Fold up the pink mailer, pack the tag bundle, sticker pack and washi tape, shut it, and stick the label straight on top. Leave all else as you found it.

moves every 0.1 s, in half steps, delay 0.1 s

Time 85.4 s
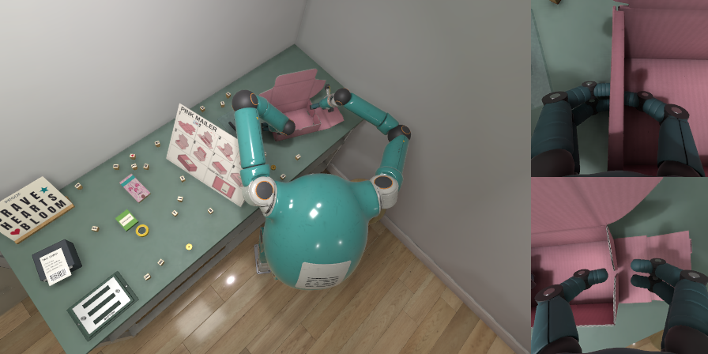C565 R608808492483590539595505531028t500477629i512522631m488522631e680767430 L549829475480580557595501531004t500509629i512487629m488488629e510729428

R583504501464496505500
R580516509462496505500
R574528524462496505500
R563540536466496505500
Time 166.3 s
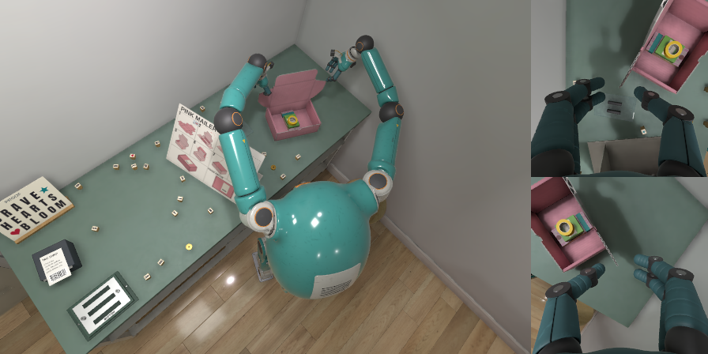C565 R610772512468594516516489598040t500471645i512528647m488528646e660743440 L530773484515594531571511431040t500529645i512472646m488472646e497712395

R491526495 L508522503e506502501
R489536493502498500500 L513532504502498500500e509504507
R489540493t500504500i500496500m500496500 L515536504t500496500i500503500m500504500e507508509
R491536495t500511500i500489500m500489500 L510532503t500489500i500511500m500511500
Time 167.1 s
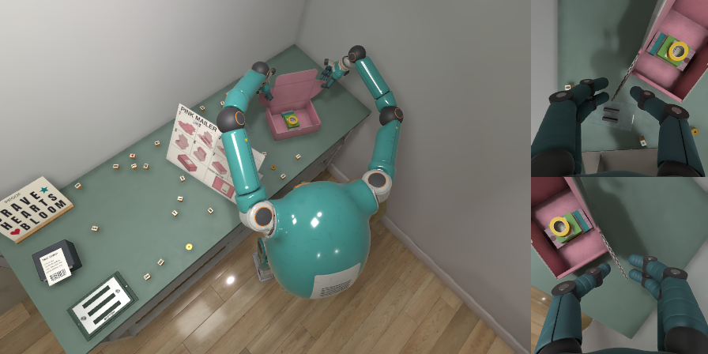C565 R606784510468593516515488598025t500479645i512521646m488521646e663750439 L534783485515594532572512432031t500524645i512476646m488477646e499715398

Rt500502500i500497500m500498500 Lt500496500i500504500m500505500
Rt500504499i500496499m500496499 L500500500t500499500i500501500m500501500
Rt500512496i500490497m500490497 Lt500495499i500503499m500503499
Rt500517492i500486495m500486495 Lt500497500i500503500m500504500
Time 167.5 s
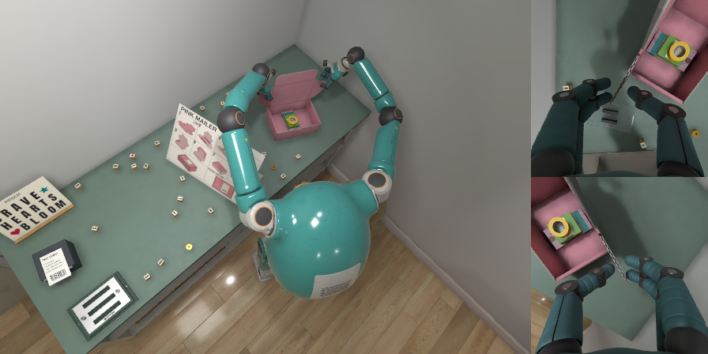C565 R606785510468593516515488598014t500484644i512515645m488516645e663750439 L534784485515593532572512432021t500520645i512480646m488482646e499716398

R502500498t500499503i500500502m500503502 L502500498502500500500t500496500i500504500m500504500
R503500495502500502500t500491504i500503504m500506503 L503500494t500497501i500503501m500499501
R503500492504500501500t500499501i500503502m500499500 L505500489502500502500t500496500i500504500m500498500
R503502490t500515493i500489495m500486495 L507500489t500496500i500504500
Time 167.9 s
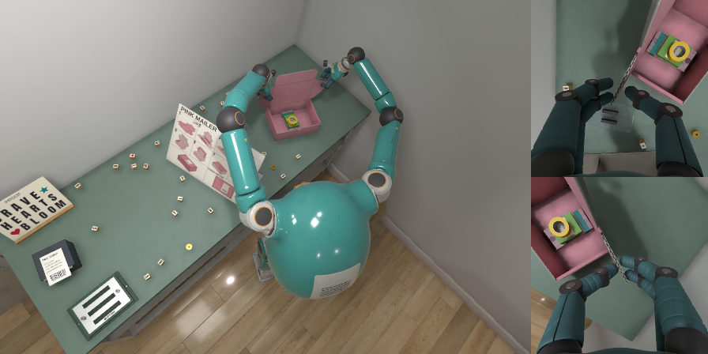C565 R606785509468593517515488598007t500488644i512510645m488515646e665751439 L534785485515593533572512432014t500515645i512484646m488484647e498715397

R504500485t500526485i500481490m500478490 L506500487502500500500t500495500i500505500
R503500481500498502500t500521489i500484493m500481492e523496491 L508500485t500496500i500504500
R501500482t500519489i500487494m500482492 L510500483502500500500t500496500i500505500
R499500480502504502500t500519489i500486493m500481492 L511502480502498500500t500495500i500505500
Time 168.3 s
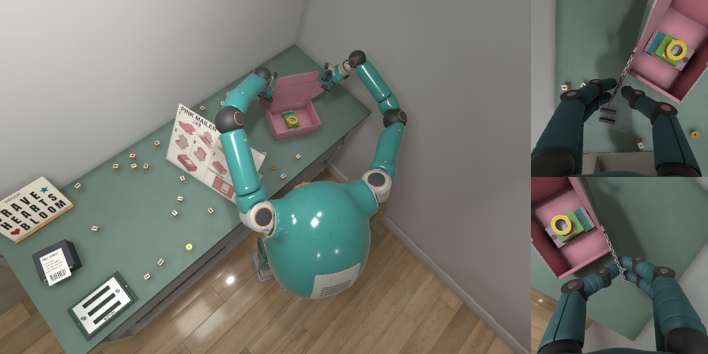C565 R607785506467593518515486598000t500493642i512505643m488511645e669751437 L536785482515593534572514432008t500510645i512489647m488481647e497712396

R498502474499522504500t500520488i500484492m500480491 L515502480501480496500t500498499i500502499m500503499
R498502470495540509500 L521502479501460490500t500491495i500508496m500510497
R494504469493548511500 L525504478502452488500t500482489i500516492m500518493e516472488
R490506469494550513500 L525504478504450487500t500476484i500521488m500524489e511480490
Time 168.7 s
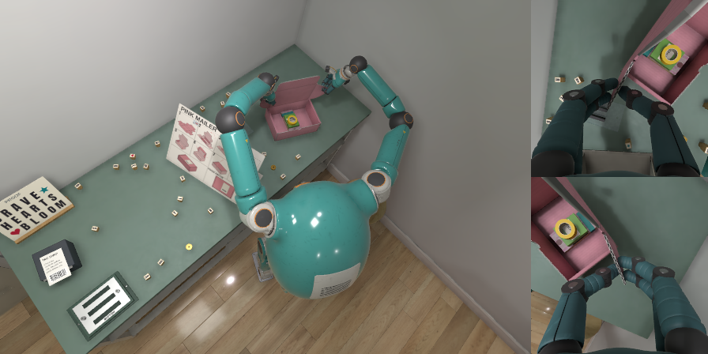C565 R607785502468592523530487594000t500493642i512505643m488511645e675751434 L539785478512592538582512444002t500505644i512491646m488482647e499707393

R488506469494548517500 L528504482506452485500t500479486i500521489m500523490e511486494
R488508471495548519500 L530506486508452483500t500479486i500522489e514488496
R486508472497548519500 L531506488510452483500e518488498
R484508474499546518500t500521488i500483491m500484493 L531506490510454483500i500522488m500519492e520490499
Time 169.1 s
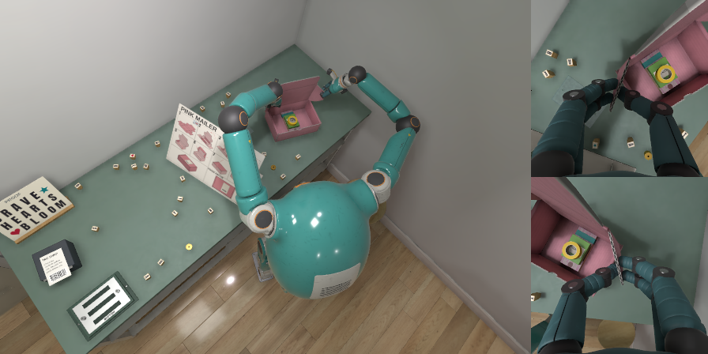C565 R606786496467589532564496577000t500493642i512505644m488509644e682751431 L543786474506589545598504478000t500503643i512491646m488486645e501704391

R485508476499544520500 L529506492512456484500i500523488e521494503
R483508478501544522500 L531506494514456484500e523498507
R481508480501544522500 L532506496516456484500e517506510
R481508482501544524500 L530506498516458484500e510516515
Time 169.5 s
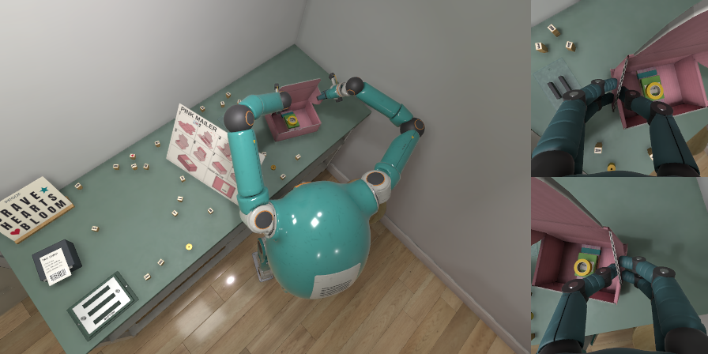C565 R603788491468584543586507551000t500493643i512506644m488509644e686751428 L548788472499584554599493513000t500503643i512491646m488487645e506702391

R482508484503544524500 L528506500518458481500e509522519
R482508486505538523500 L526506500520462483500i500524487m500516493e515518518
R492512485511520519500 L519512493521480491500
R504518483516502514500 L514516484520500501500
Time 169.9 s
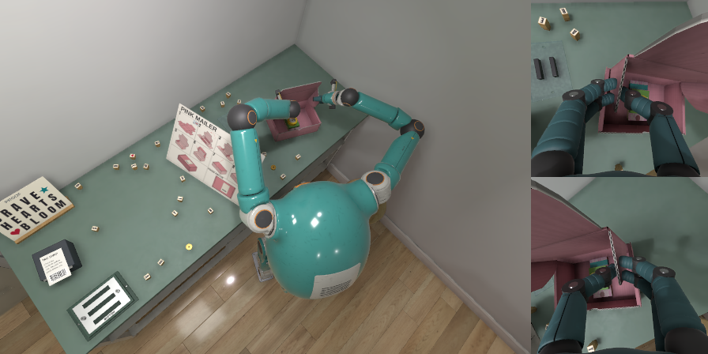C565 R599789487469578555595522522000t500493643i512506644m488508644e687753427 L553789471490578562588478541000t500503643i512490646m488487645e508705395

R508520483519492509500 L509520481521508505500
R508520485521490507500 L510520483521510505500
R506520487519490505500 L508518485519510505500
R503516490515492506500 L509516489515508504500
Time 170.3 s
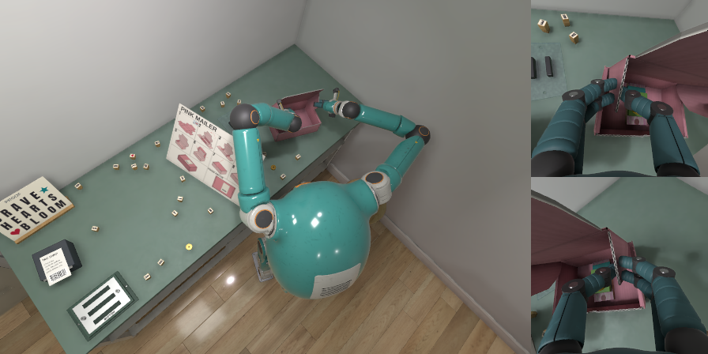C565 R601793484463567564593526527000t500492643i512506644m488508644e694755421 L554792468490567574590474536000t500504643i512491646m488487645e509706396

R501510494 L507510493508506501500
Rt500522486i500482490m500486494
hold
Li500525487m500515494
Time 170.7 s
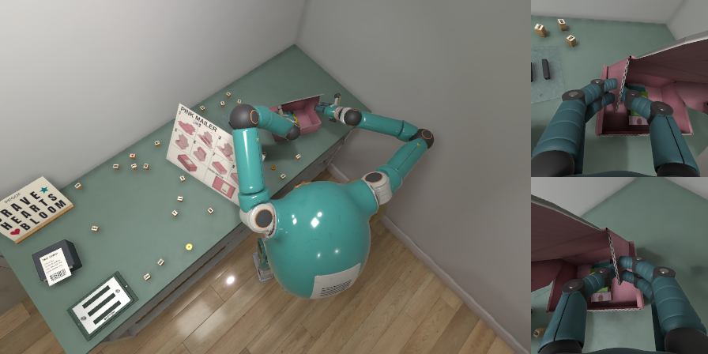C565 R601795482459562567591526532000t500492643i512506644m488508644e696756419 L554794466491562578591474531000t500504643i512491646m488487645e509708397

R498500500500498500500t500520488i500484492m500488495 L506502501500504500500t500480487i500521489m500513495
R502506498502492498500t500516491i500487494m500491497 L503508495498510502500t500483490i500518491m500510497
R507514495501484494500t500514493i500489495m500493498 L503514490499516506500t500486492i500517493m500508498e492498497
R511518492501480492500t500512494i500490496m500495498 L500520486497520508500t500488493i500515493m500507498e494498497
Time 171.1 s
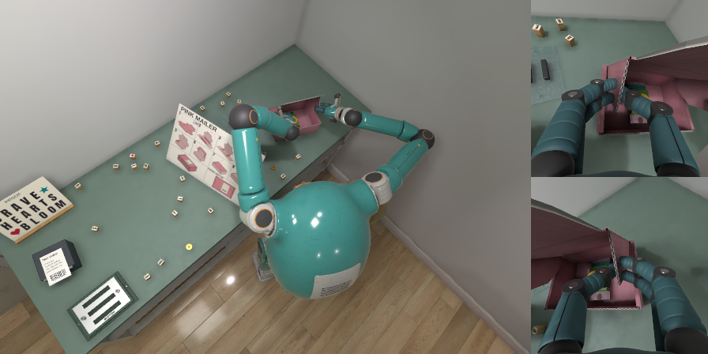C565 R602796482457562566590524535000t500492643i512506644m488509645e697756418 L554795465493562578593475528000t500504643i512490645m488487645e508708397

R511520494503480490500t500511494i500491496m500495498 L500524486493522511500t500489494i500514494m500506498e488504500
R509520495502482488500t500510495m500496499 L498524488493520511500t500490494i500513495m500505498e480512503
R507520495502484488500t500509495i500492497 L499522490493516511500t500490495i500512496m500504499e477518505
R504514497501490492500i500493498m500496498 L499516494495510507500t500490495m500502500
